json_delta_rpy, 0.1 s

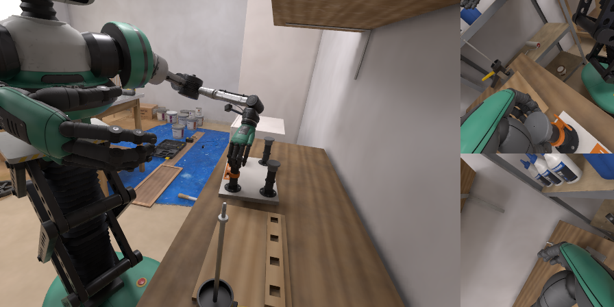R 459 -52 410, 17 99 -3, 91 -16 -39, 96, tips 15 -12 123, 21 106 124, 4 106 125, -13 107 122, -28 104 102. L 358 404 141, 0 0 -100, -22 97 0, 46, tips 15 -16 124, 22 -77 125, 4 -78 125, -12 -77 122, -28 -80 110. Base. Camera 748 -215 503, -51 75 -42, 80 59 9

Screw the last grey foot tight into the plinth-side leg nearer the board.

{"left": {"position": {"x": -0.7, "y": 0.1, "z": 0.2}, "rotation": {"roll": 0.1, "pitch": -0.1, "yaw": 11.3}, "grip": 0.50}}
